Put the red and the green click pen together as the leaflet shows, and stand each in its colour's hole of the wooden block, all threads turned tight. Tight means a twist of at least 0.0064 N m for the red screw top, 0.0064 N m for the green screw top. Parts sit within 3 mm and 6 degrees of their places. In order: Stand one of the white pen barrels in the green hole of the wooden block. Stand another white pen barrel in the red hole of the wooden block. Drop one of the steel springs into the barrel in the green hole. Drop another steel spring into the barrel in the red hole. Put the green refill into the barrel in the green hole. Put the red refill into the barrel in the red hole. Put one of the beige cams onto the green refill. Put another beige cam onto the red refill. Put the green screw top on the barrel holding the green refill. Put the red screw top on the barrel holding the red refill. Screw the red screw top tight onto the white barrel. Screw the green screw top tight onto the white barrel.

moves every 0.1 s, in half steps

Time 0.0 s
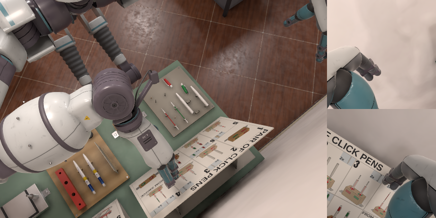C570 R498689287500600500559500419119t521486652i530630654m506630655e378667269 L606681372500600500441500581119t522514652i530370654m506370654e585698482

hold
B499501499
B497503497
B495506493
B492510490
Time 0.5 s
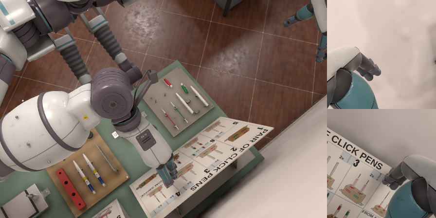C570 R497689287500600500558500419119t521486652i530630654m506630655e376667271 L606681372500600500442500581119t522514652i530370654m506370654e586698482

B490513486
B487516483
B485519480
B483522477
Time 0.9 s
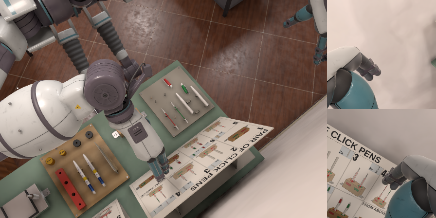C570 R492689292500600500554500416119t521486652i530630654m506630655e371667281 L605681370500600500446500584119t522514652i530370654m506370654e590698482

B481525474
B478527472
B476529469
B475531467
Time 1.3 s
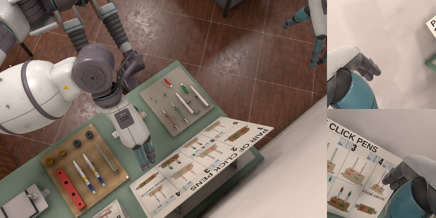C570 R483689300500600500547500411119t521486652i530630654m506630655e362667299 L603681369500600500453500588119t522514652i530370654m506370654e598698480

B474534465
B473536463
B472537461
B471538460
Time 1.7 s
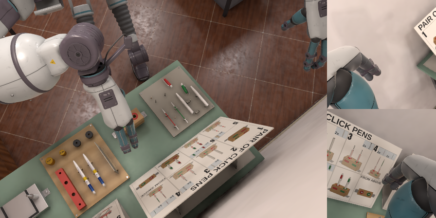C570 R473689311500600500536500407119t521486652i530630654m506630655e352667324 L600681366500600500463500593119t522514652i530370654m506370654e607698478

B470539459
B469540459
B469540458
B469540458
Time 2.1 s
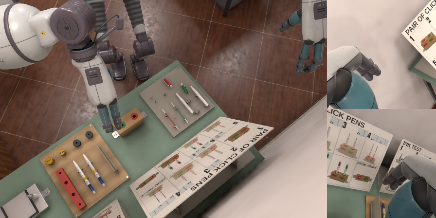C570 R464689326501600500524500403119t521486652i530630654m506630655e345667354 L596681364500600500475500597119t522514652i530370654m506370654e618698474

B469540458
B469540458
B470540459
B471539460
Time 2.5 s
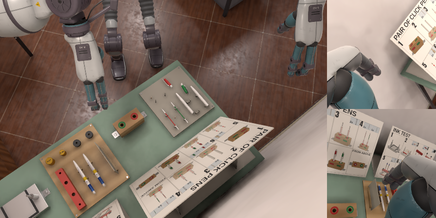C570 R456689341501600500512500401119t521486652i530630654m506630655e342667384 L592681362500600500488500599119t522514652i530370654m506370654e628698468

B471537461
B472536462
B473534464
B475532467
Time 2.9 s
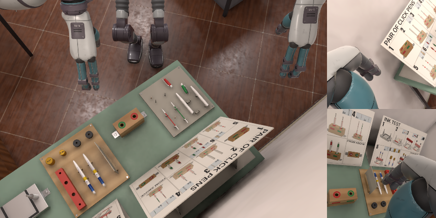C570 R451689354501600500501500400119t521486652i530630654m506630655e342667412 L589681361500600500498500600119t522514652i530370654m506370654e636698462

B477530469
B478528471
B480525473
B482522476
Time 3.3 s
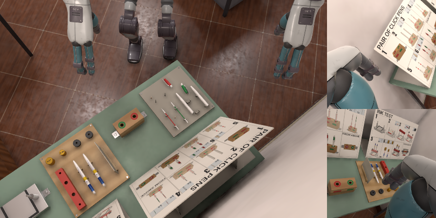C570 R448689368500600500491500400119t521486652i530630654m506630655e345667433 L586681361500600500508500600119t522514652i530370654m506370654e642698457

B484520479
B487517482
B489514486
B491510489
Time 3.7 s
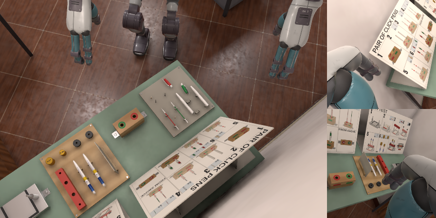C570 R447689375500600500486500401119t521486652i530630654m506630655e348667446 L584681361500600500514500599119t522514652i530370654m506370654e645698454

B494507492
B497504495
hold
hold
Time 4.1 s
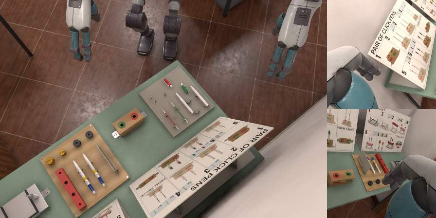C570 R446689377500600500484500401119t521486652i530630654m506630655e348667450 L583681360500600500516500599119t522514652i530370654m506370654e646698453

hold
hold
hold
hold
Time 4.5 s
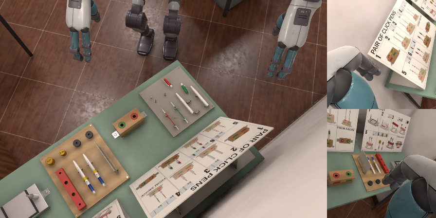C570 R446689377500600500484500401119t521486652i530630654m506630655e348667450 L583681360500600500516500599119t522514652i530370654m506370654e646698453

L495502504499504498500
L486504508499510496500e504488507
L475508515498516494500e511484518
L468512526498522494500e517474529
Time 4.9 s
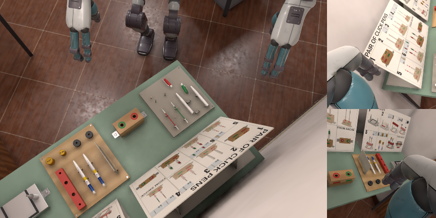C570 R446689377500600500484500401119t521486652i530630654m506630655e348667450 L579683363503600499525500597119t522514652i530370654m506370654e647696454

L462522534498526494500e518474534
L460530541498530494500e520472542
L456540550500534494500e521474546
L458544556501534498500e524474554
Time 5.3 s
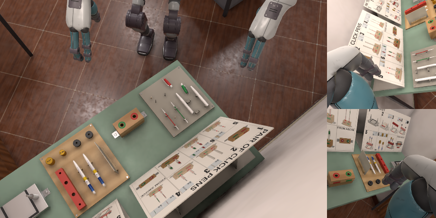C570 R446689377500600500484500401119t521486652i530630654m506630655e348667450 L570690372509600497546499589119t522514652i530370654m506370654e651690463

L459550562502534501500e522478556
L462552565506532505500e523484560
L466552564506528507500e518490555
L469548559505524509500e515494552
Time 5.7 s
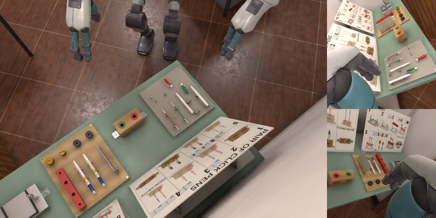C570 R446689377500600500484500401119t521486652i530630654m506630655e348667450 L562701386506600498565498576119t522514652i530370654m506370654e656687474

L474542553505522509500
L479532543505516509500
L484522532504510507500
L490514517504506505500
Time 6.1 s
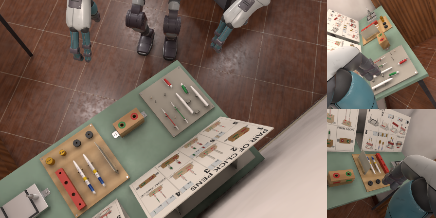C570 R446689377500600500484500401119t521486652i530630654m506630655e348667450 L558707394501600500573499568119t522514652i530370654m506370654e658686483

L496506507
hold
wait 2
Lm500501500
Li498500500m500518500
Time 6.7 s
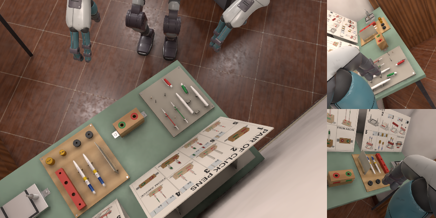C570 R446689377500600500484500401119t521486652i530630654m506630655e348667450 L558707395500600500573500568119t522514652i530370654m506370654e658686483

Li495500500m501557481
Li493500499m502567457
Li494500499m502553442
Lm502523456
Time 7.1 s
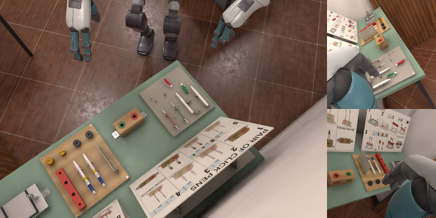C570 R446689377500600500484500401119t521486652i530630654m506630655e348667450 L558707395500600500573500568089t522514652i523371653m507439615e658686483

Lm501507479
Lm500501494
Lm500500498
Lm500500499
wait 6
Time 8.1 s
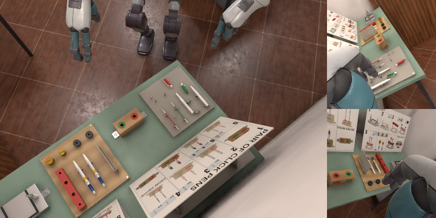C570 R446689377500600500484500401119t521486652i530630654m506630655e348667450 L558707395500600500573500568085t522514652i522371653m508446593e658686483

R486506502498504492500 L496506485501500504500t500498501i499510502
R469514507496508480500 L490516465506500507500t500494501i500513502
R448524509493514469500 L479526442511500509500t500491501i500515501
R431532507490518459500 L472534425512500511500t500489501i500512500
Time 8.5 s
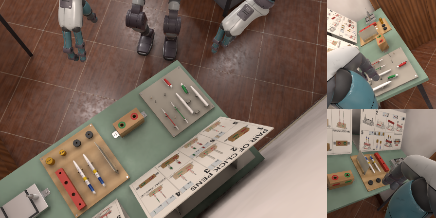C570 R441692378513599496478499402119t521486652i530630654m506630655e341674457 L555710388496600505573500568075t522510653i522384654m508446593e656688476

R424538505488520451500e420572614 L470542417514500513500t500489501i500511500
R426540504486522450500e424566628 L471546415514500513500i500510497
R428540502482522451500e439556630 L474550416512500513500t500496499i501511492
R429542498480522452500 L474554418512500513500t500494499i502510486
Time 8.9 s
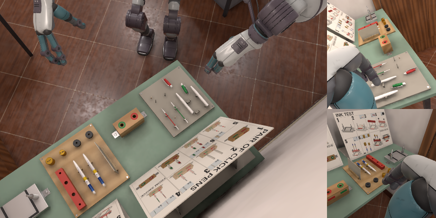C570 R426700378545587482463500407119t521486652i530630654m506630655e325688483 L549720370486598516574500568056t522498654i522398651m508446593e650696459

R429546493478524452500 L475560422512500511500t499491500i502510484
R430548487474524453500 L475564426512498511500t500491499i502509489e464532442
R430550483472524454500 L476566432509498510500t500491494i501509495e467528449
R433550478470524454500 L481560441507500509500t502489486i502510499
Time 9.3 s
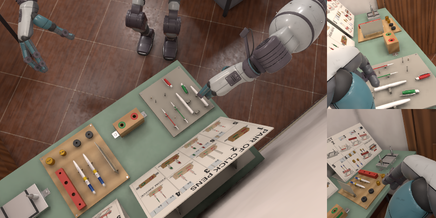C570 R412708374566562458447500415119t521486652i530630654m506630655e318696509 L543734354477594525573500568039t522488652i525411636m508446593e642703446

R441546475471522458500 L489548462504500507500t502489481i501506499
R449544475472520462500 L494536481t502490485i501505500
R460536478475516470500 L500522494500498500500t501491492
R472528483481512478500 L499508498t500490498i500502500
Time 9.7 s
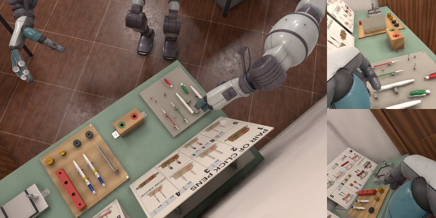C570 R401716369572533439436500424119t521486652i530630654m506630654e318702519 L541742349474593527573500568022t524474634i526418635m508446593e638707442

R482518488488508487500
Lt500496500
R501502498 Lt500498500
Lt500498500
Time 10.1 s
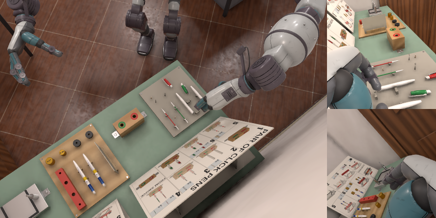C570 R398718367572526435433500426119t521486652i530630654m506630655e318705519 L541742348474593527573500568014t524467634i526419635m508446593e638707442

Lt500501500i500501500
L499510504t501497498i501505498m500500498
L498524509t500500499i500501500m501500500
L497538511t500496499i500503499m500500499
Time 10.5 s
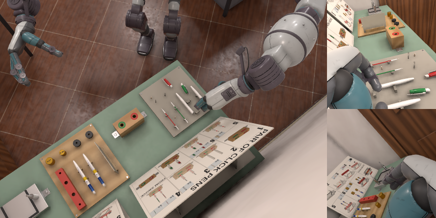C570 R398718367572526435433500426119t521486652i530630654m506630655e318705519 L541744349474593527573500568011t524465633i526422634m508446592e639708443

L497546511t500500501i500497501m500500501
L496544509i500498501
L497538505
L500522500
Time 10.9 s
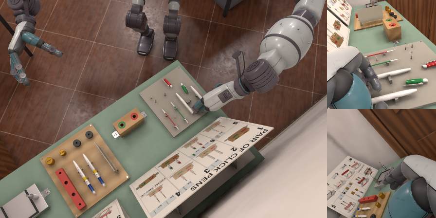C570 R398718367572526435433500426119t521486652i530630654m506630655e318705519 L540754351474593527573500568012t524464633i526420635m509446593e639710445

L500510500
hold
hold
Lt500499500i500501500
Lt500496500i500504500
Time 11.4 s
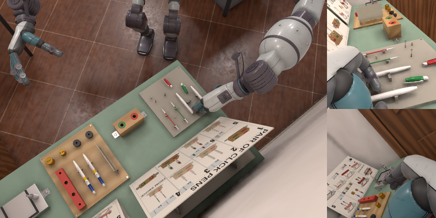C570 R398718367572526435433500426119t521486652i530630654m506630655e318705519 L540755351474593527573500568012t524465633i526420636m509446593e639711445

Lt500495500i500505500
Li501505500
Li501505500
Lt500498500i501505500
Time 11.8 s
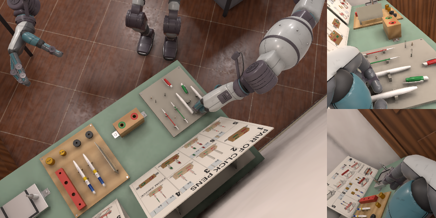C570 R398718367572526435433500426119t521486652i530630654m506630655e318705519 L540755351474593527573500568004t524460634i527425636m509446593e639711445

Lt500498500i500505500
Lt500497500i500505500
Lt500496500i500501500
Lt500496500
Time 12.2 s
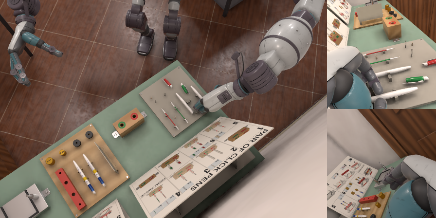C570 R398718367572526435433500426119t521486652i530630654m506630655e318705519 L540755351474593527573500568000t524457634i527429636m509446593e639711445

Lt500495499
Lt500500499i500501499
Lt500499498i500504498m500500499
Lt500498499i501505498m500501496
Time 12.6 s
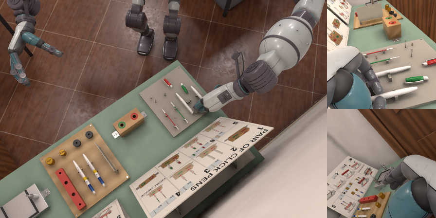C570 R398718367572526435433500426119t521486652i530630654m506630655e318705519 L540755351474593527573500568000t524455633i527429636m509446593e639711445

Lt500498499
L502490501t500498499m500500496
L501474502m500500496e502484499
L486458496492500494500t500497499m500500496
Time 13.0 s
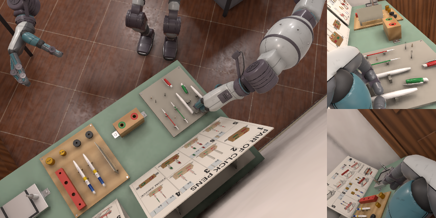C570 R398718367572526435433500426119t521486652i530630654m506630655e318705519 L540752351474593527573500568000t524455633i528430636m509446587e639709445

L461448488483504486500m500500496
L439448482475506478500m500500496
R498502499 L425450478468506474500t500498499m500499498
L421450477463506471500i500502499
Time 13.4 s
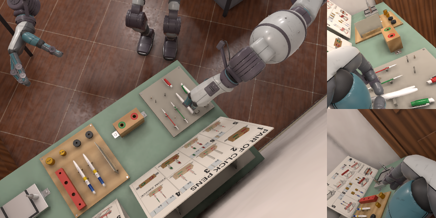C570 R398718367572526435433500426119t521486652i530630654m506630655e318705519 L529742347489599511575501566000t524455633i528430636m509446583e634706436

L418450476460508470500t501498499i500503499e451482439
L414452475458508470500t501497499e449478440
L411458473456508471500i501504498m500500499
L409462474454508471500m500499498
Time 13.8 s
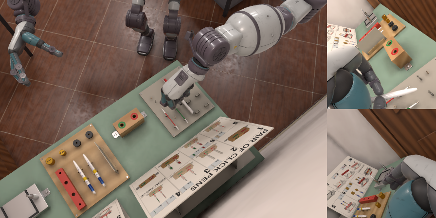C570 R398718367572526435433500426119t521486652i530630654m506630655e318705519 L512732340511598481580503560000t524455633i527431636m509445583e622702423

L407468473452506470500t501496498m500499497
L406476471450506471500t501495498
L404484471450508471500i500504498m500500498e417498443
L404490471450508471500e416498447
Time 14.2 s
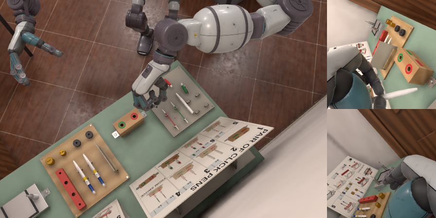C570 R398718367571526435433500426119t521486652i530630654m506630655e318705519 L492725332529581448583506555000t524455633i528431636m509444580e605701410

L404496469449506473500e411508451
L406500471449506475500e413514456
L413502471449506475500e417516464
L431506476459504481500
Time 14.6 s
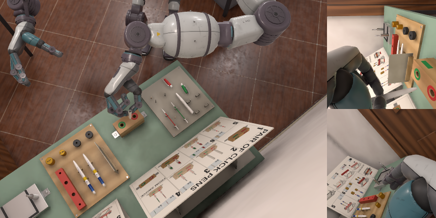C570 R398718367571526435433500426119t521486652i530630654m506630655e318705519 L475723325538554425586508550000t524455633i527431636m509445579e586703400

L456514486473504487500
L479514493486502494500
L495510497
Lt501497499i501503499m500500501
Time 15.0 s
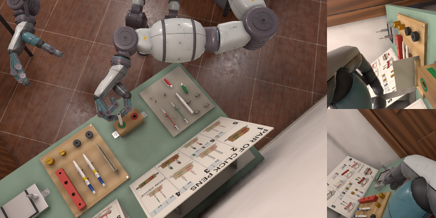C570 R398718367572526435433500426119t521486652i530630654m506630655e318705519 L467724322541537417588509547000t524455633i527431636m509445579e580706398

L500502500t500498499m500500503
Lm500501504
Li500502499m500501504
L500504500
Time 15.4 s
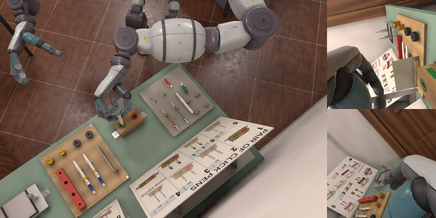C570 R398718367572526435433500426119t521486652i530630654m506630655e318705519 L467724322540537416588509547000t524455633i528431636m509445583e580706398

L496512501504500499500
L492522500508500500500
L494534500506500500500
L498542501504500501500e499514502
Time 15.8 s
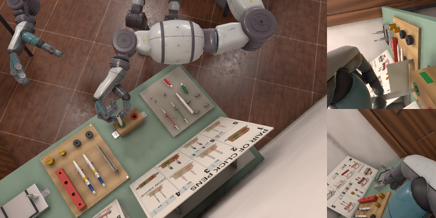C570 R398718367571526435433500426119t521486652i530630654m506630655e318705519 L466729322541540418588507547000t524455633i527431636m509446584e579708398

L500542500
L500538500
L500530500
L500518500
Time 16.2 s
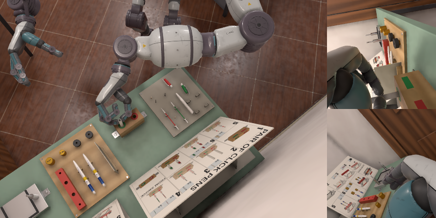C570 R398718367572526435433500426119t521486652i530630654m506630655e318705519 L466737322540541418588507547000t524455633i527431636m509446584e579712399

hold
hold
L502500499
hold
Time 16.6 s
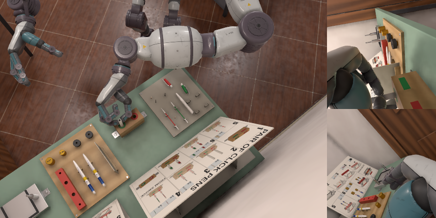C570 R398718367572526435433500426119t521486652i530630654m506630655e318705519 L466738322540541418588507547000t524455633i527431636m509446584e579713399

hold
hold
hold
Li500502499m500500501
Lt500499500i500501500
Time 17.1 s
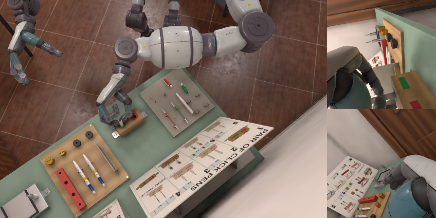C570 R398718367572526435433500426119t521486652i530630654m506630655e318705519 L466738322540541418588507547000t524455633i527430636m509446584e579713399

Lt500501500i500499500m500500499
Lm500500499
Lt500502500i500498500
Lt500502500i500497500m500500501
Lt500505500i499494499m500500505
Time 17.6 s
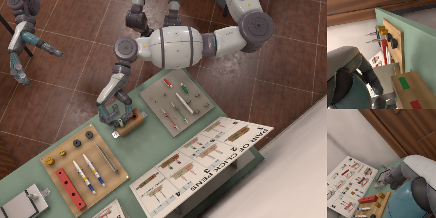C570 R398718367572526435433500426119t521486652i530630654m506630655e318705519 L466738322540541418588507547000t524457633i527429636m509446584e579713399

Lt500508500i499492499m500500507
Li499492499m500500507
Lt500504500
hold
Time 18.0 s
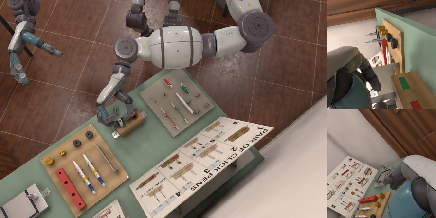C570 R398718367572526435433500426119t521486652i530630654m506630655e318705519 L466738322540541418588507547011t524464633i526420635m509446591e579713399

Lm500500501
L499498502m500500501
L494488514
L493474527502500501500
L512460534515498508500e519474501
